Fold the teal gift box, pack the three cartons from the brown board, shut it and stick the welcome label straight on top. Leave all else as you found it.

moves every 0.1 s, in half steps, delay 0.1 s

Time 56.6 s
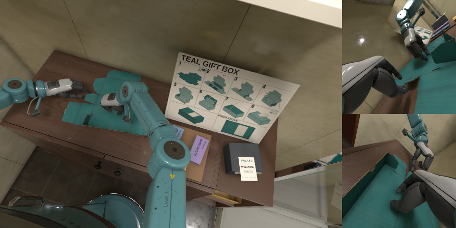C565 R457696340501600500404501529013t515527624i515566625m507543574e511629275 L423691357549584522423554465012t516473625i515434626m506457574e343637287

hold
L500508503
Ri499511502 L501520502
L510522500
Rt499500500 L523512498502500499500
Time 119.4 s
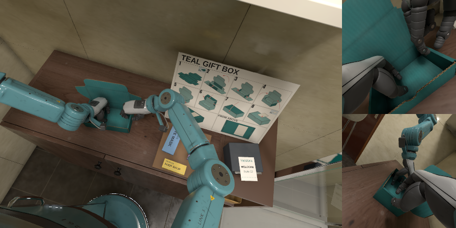C565 R476682329475597504404475513007t516532623i516563624m507545565e538632263 L450696335511599497484499401012t515473625i515435626m506457574e380607315

R512468506487518509500t499495501i499504501m500498504
R512486506484526512500m500499504 Li499490501
R512494506482530513500m500499504
R514496505483530515500t500499500i500501500
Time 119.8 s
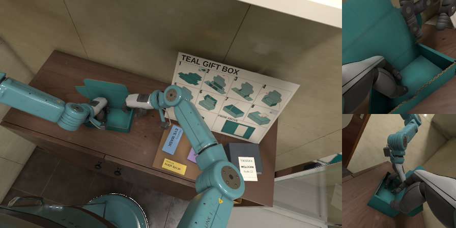C565 R478675329469595499409470529015t515526624i515568625m507543571e543629262 L450697335511599497484499401012t515473625i515434625m506457574e380607315

R514498505483530515500m500500502 Li498490501
R514500505482530513500m500500502 Li498490501
R515498507482530513500
R515500507482530513500m500501501
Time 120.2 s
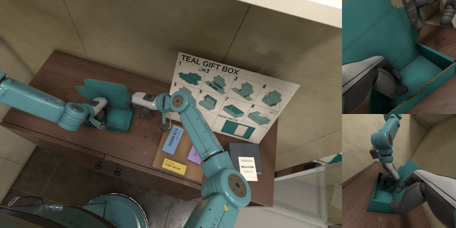C565 R481673330458590495423467555015t515525624i515569625m507543573e548631256 L450697335510599497484499401012t515472624i515434625m506457574e380607315

R515500507483530515500
R516500505483530515500
R516500505481532514500e520496480 Lt499501500
R516500505481532514500e520492483
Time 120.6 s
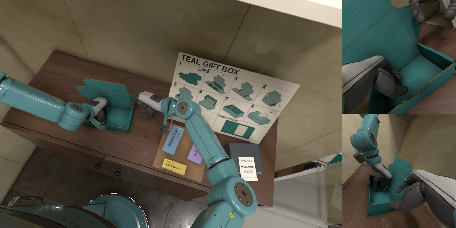C565 R484673331448586494439468573016t515525624i515569625m507543574e550632253 L450697335510599497484498401012t515472624i515434625m506457574e380607315

R516500505482530513500e520494483
R515502507482530513500
R515500507482530513500
R515500507482530513500
